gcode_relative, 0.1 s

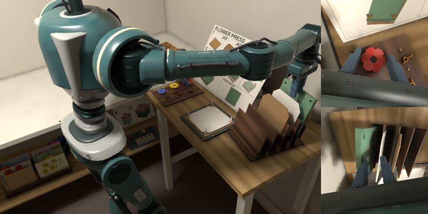R 587 -405 210, -4 0 -100, -100 3 4, 25. L 563 146 34, 45 -41 -79, -67 -75 0, 55. Base. Camera -261 -784 793, 45 66 -60, 78 -61 -9

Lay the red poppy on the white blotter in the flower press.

T1 G91 G1 X0.0 Y0.0 Z0.0 A0.0 B0.0 C0.0 S25.4
T2 G91 G1 X0.0 Y0.0 Z0.0 A-0.1 B0.1 C-0.1 S52.0
